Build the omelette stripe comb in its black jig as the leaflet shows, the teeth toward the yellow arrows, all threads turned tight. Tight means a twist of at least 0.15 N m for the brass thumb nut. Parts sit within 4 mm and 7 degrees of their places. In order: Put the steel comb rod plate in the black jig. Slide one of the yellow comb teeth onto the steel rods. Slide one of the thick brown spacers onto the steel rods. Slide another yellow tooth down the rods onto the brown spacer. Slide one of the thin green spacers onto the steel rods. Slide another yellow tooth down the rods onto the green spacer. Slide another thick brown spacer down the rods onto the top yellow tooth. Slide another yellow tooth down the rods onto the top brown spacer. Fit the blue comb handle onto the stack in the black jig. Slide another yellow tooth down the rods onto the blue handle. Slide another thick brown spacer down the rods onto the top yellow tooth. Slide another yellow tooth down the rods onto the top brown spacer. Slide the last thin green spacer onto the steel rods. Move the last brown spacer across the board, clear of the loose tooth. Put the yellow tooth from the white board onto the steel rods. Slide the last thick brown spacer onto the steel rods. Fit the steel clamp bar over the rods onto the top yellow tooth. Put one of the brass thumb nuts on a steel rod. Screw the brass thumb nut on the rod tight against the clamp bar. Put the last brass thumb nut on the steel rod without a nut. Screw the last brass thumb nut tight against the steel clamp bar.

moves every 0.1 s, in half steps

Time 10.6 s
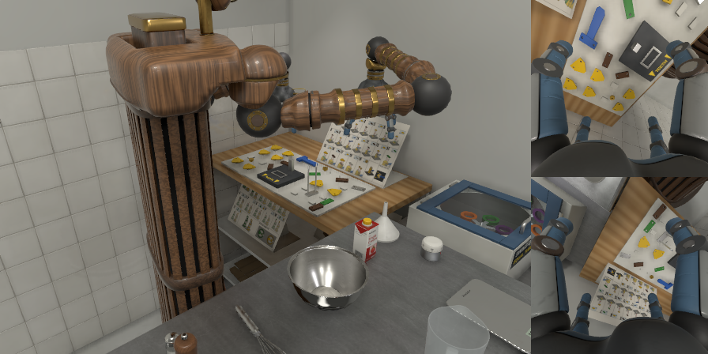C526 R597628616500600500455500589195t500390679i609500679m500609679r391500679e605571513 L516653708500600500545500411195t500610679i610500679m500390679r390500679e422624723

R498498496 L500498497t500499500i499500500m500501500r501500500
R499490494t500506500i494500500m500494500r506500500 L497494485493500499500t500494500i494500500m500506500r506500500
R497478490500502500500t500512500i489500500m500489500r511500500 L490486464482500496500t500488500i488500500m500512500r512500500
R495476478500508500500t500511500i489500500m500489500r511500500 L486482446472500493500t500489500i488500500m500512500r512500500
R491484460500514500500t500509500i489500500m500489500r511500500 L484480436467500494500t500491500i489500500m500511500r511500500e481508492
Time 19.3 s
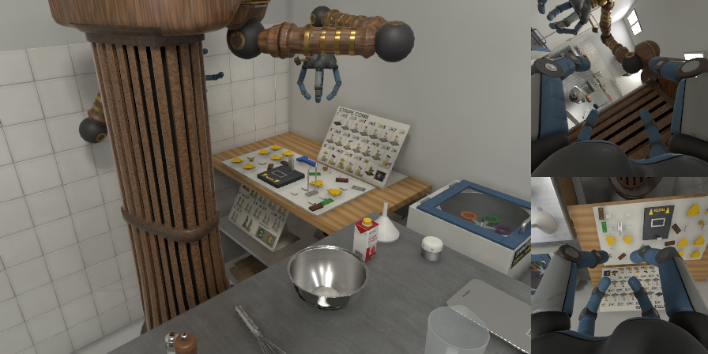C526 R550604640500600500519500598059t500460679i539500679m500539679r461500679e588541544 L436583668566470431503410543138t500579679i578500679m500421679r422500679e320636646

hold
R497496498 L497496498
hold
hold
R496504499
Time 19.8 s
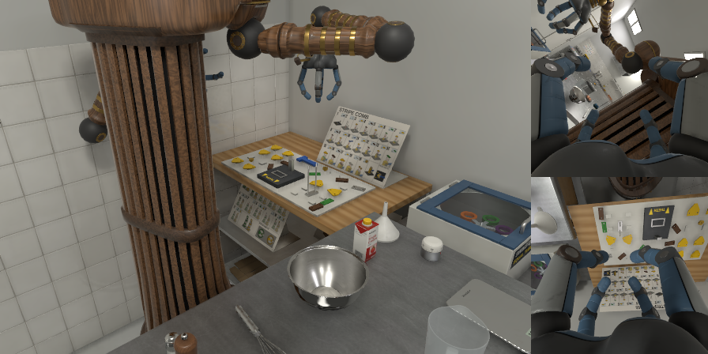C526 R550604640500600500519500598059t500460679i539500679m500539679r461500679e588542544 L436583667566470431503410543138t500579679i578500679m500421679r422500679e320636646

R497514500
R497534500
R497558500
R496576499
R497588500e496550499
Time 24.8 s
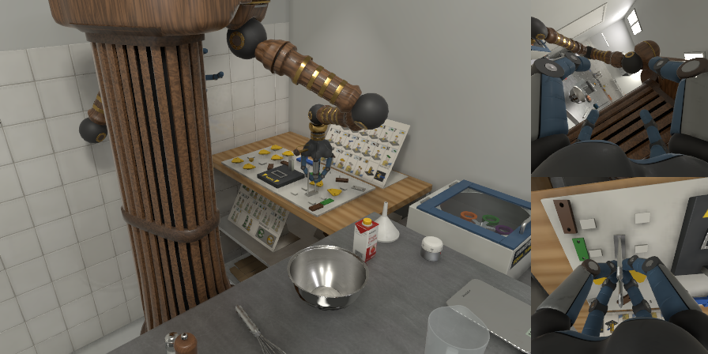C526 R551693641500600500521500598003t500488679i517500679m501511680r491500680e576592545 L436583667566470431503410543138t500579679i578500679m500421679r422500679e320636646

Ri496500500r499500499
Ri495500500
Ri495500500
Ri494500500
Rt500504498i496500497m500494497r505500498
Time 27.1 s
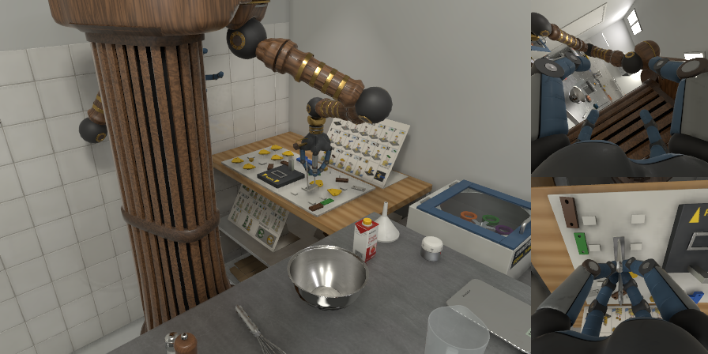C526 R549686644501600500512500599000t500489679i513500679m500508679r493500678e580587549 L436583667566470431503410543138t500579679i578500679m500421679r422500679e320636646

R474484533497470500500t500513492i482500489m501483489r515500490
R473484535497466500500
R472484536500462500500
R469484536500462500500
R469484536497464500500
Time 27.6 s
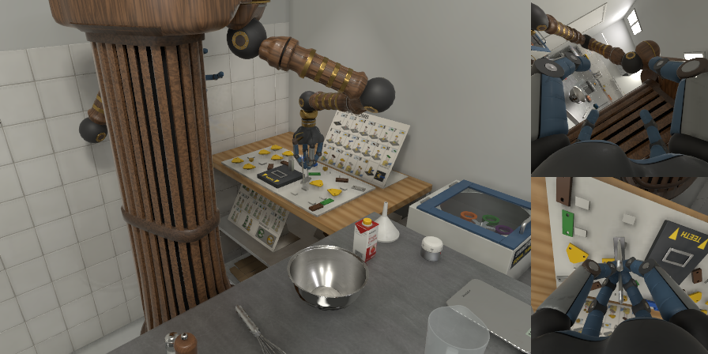C526 R542683654501600499479501598000t500489679i513500679m500508679r493500678e586584565 L436583667566470431503410543138t500579679i578500679m500421679r422500679e320636646

R472484536497464500500
R470484538497462500500
R470484538500462500500
R470484538500464500500
R472484536497464500500
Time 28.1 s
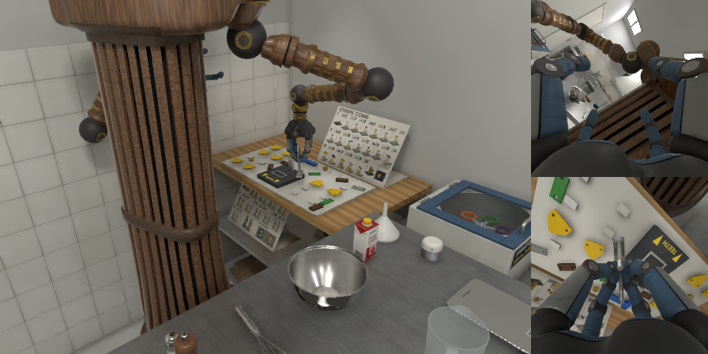C526 R534679664502600497446503584000t500489679i513500679m500508679r493500677e590580584 L436583668566470431503410543138t500579679i578500679m500421679r422500679e320636646

R472484536497462500500
R470484538499464502500
R470484538499464502500e500476571
R472484536497462500500r514500492e499474573
R472484536497462500500
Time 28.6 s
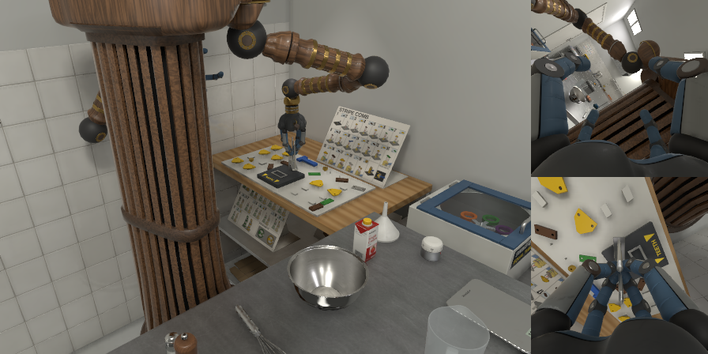C526 R527675675503600496419505559000t500489679i513500679m500508679r493500678e590574604 L436583668566470431503410543138t500579679i578500679m500421679r422500679e320636646

R472486536497464500500
R472488536499464502500
R472490536499464502500
R474492533497466500500
R475496529497470500500
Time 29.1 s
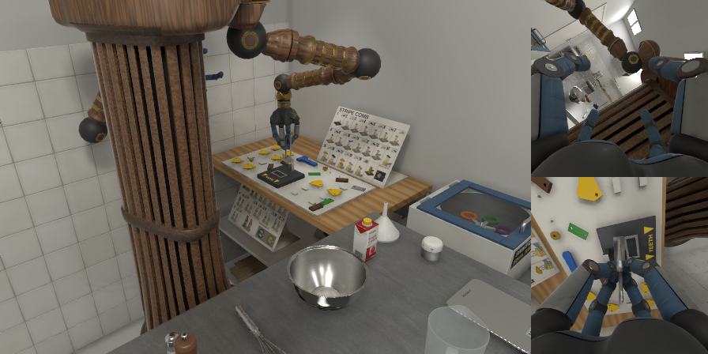C526 R519672685504600494404505528000t500489679i513500679m500508679r493500678e587570620 L436583668566470431503410543138t500579679i578500679m500421679r422500679e319636646

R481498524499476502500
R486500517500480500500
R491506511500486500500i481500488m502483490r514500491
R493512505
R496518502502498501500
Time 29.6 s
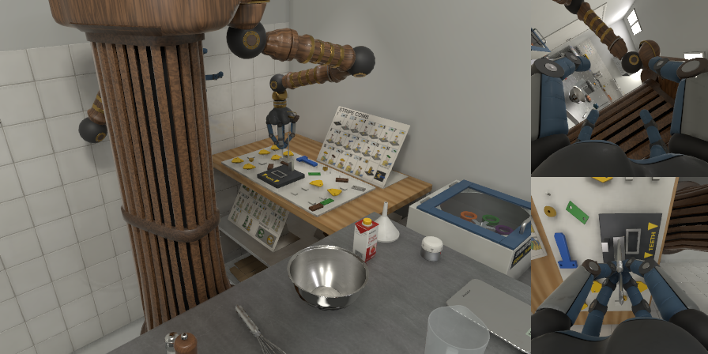C526 R516674690504600493401505512000t500489679i513500679m501509679r493500678e584570627 L436583668566470431503410543138t500579679i578500679m500421679r422500679e319636646

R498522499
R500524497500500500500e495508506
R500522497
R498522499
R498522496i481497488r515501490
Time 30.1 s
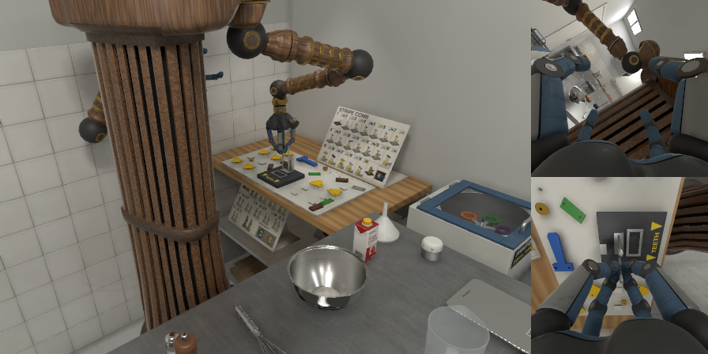C526 R516680690504600494401505511000t500489679i513504678m502508679r494499677e583573628 L436583668566470431503410543138t500579679i578500679m500421679r422500679e319636646

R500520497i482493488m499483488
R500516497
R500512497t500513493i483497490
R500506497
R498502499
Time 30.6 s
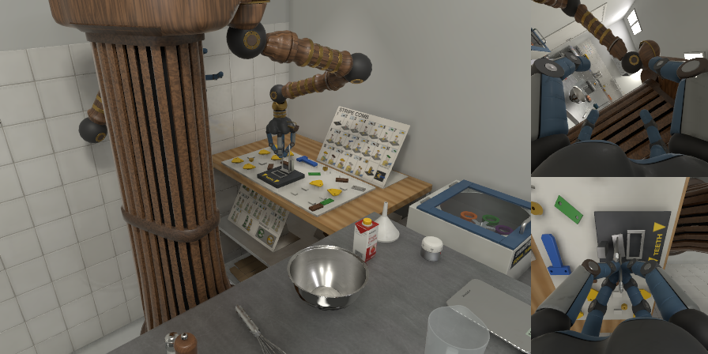C526 R515685690504600494401505511000t500488679i513504678m501508678r494498677e582576628 L436583668566470431503410543138t500579679i578500679m500421679r422500679e319636646

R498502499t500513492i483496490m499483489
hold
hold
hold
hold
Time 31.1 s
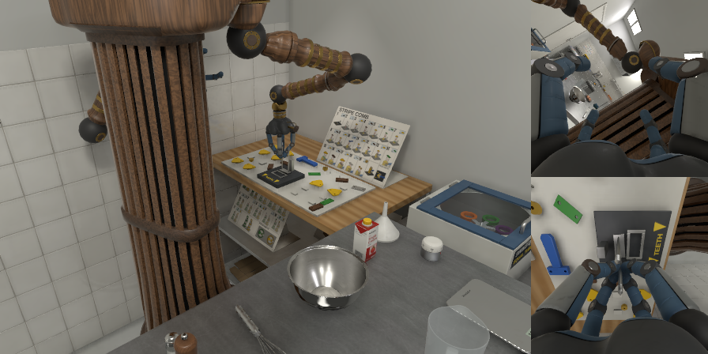C526 R515686690504600494401505511000t500488679i512504678m501507678r494498677e582576628 L436583668566470431503410543138t500579679i578500679m500421679r422500679e319636646

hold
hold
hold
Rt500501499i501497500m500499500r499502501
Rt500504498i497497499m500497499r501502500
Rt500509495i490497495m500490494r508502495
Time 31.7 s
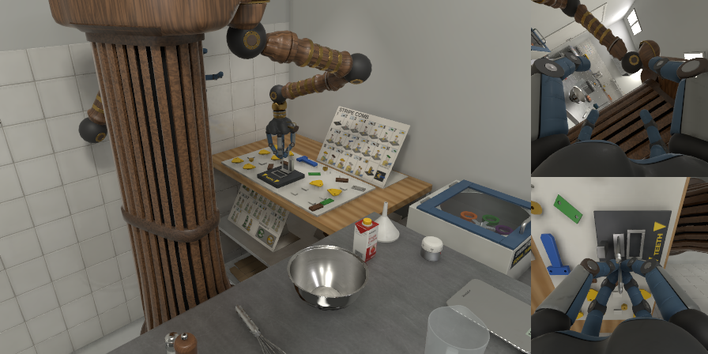C526 R515686690504600494401505511006t500486680i515502679m501511680r491499679e582576628 L436583668566470431503410543138t500579679i578500679m500421679r422500679e319636646

Rt500514492i482498490m499482488r515501490
Rt500515491i481498488m499480487r517501489
Ri482498489
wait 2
Rt500511494i485498491m499484490r513502492
Rt500505498i494499497m500493497r506501497
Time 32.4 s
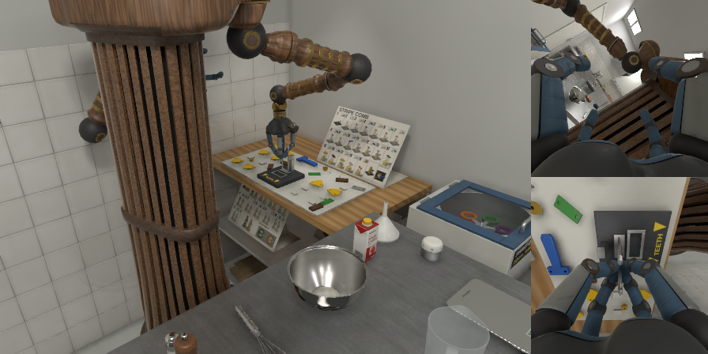C526 R515686690504600494401505511004t500487680i513502678m501510679r492498678e582576628 L436583668566470431503410543138t500579679i578500679m500421679r422500679e319636646

Rt500500499i501500500m500501500r500499500
Rt500496499i505499500m500507500r493500500
Rt500494499i506499499m500508499r491501500
Rt500493500i507499500m499509500r489502501
Rt500495500i505499500m499507500r491501501
Ri503499501r494501501
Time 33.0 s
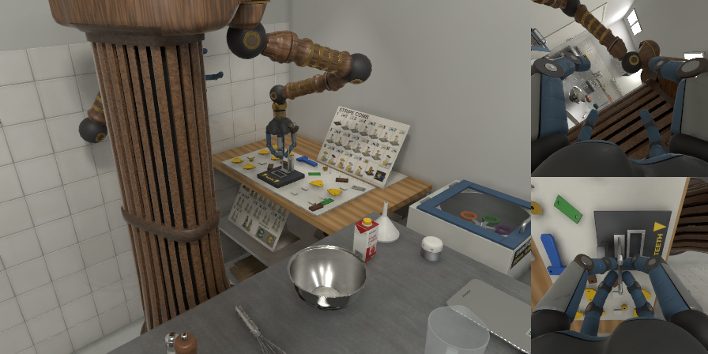C526 R515686690504600494401505511021t500479679i521501678m500520679r481499678e582576628 L436583668566470431503410543138t500579679i578500679m500421679r422500679e319636646

R500500497m500502500
R501502498502498501500
R502506497506498502500
R502508494508498503500
R502508494506498505500
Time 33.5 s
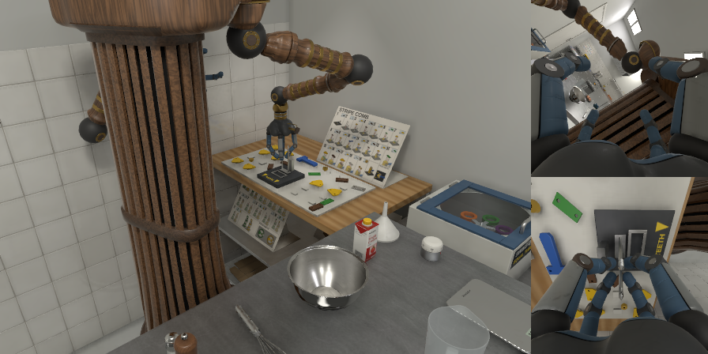C526 R516687690502600497401503510023t500478679i522500679m500521679r478500679e583577625 L436583668566470431503410543138t500579679i578500679m500421679r422500679e319636646

R501508496505498504500
R501506496503500502500
hold
R498498499503500500500
R498498499
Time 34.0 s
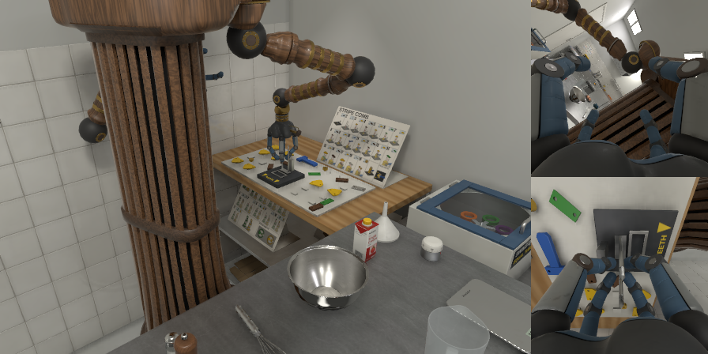C526 R516688690500600500400500510023t500478679i522500679m500521679r478500679e584578622 L436583668566470431503410543138t500579679i578500679m500421679r422500679e319636646

hold
hold
hold
R501500498
hold
hold
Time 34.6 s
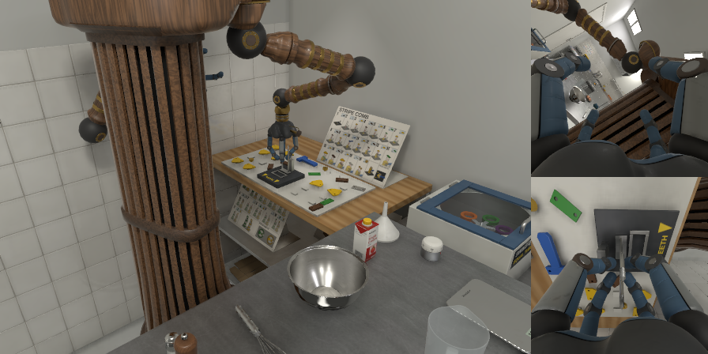C526 R516689690501600500400501510023t500478679i522500679m500521679r478500679e584578622 L436583668566470431503410543138t500579679i578500679m500421679r422500679e319636646

R497498498499500502500t500502500i498500500m500499500r501500500
Rt500505500i495500500m500495500r505500500
R498502499i494500500
R498504499t500505500i494500500m500495500r505500500
R498506499t500505500i494500500m500495500r505500500
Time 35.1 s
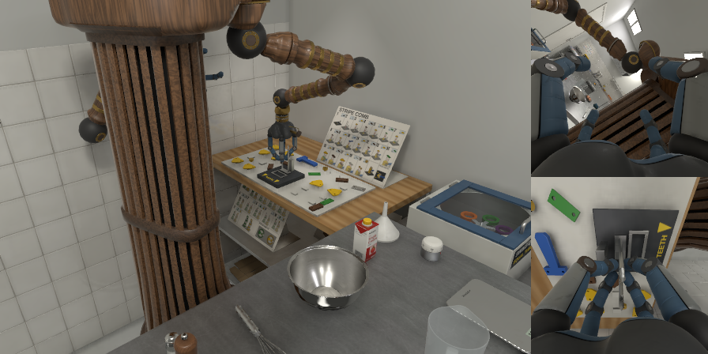C526 R516689690500600500400500510013t500484679i516500679m500516679r483500679e584579622 L436583668566470431503410543138t500579679i578500679m500421679r422500679e319636646

R498506499t500505500i494500500m500495500r505500500
Rt500505500i494500499m500494500r505500500
R500500497t500505500i499500499m500494500r506500500
Rt500500499m500494500r506500500
Rm500494499r507500499
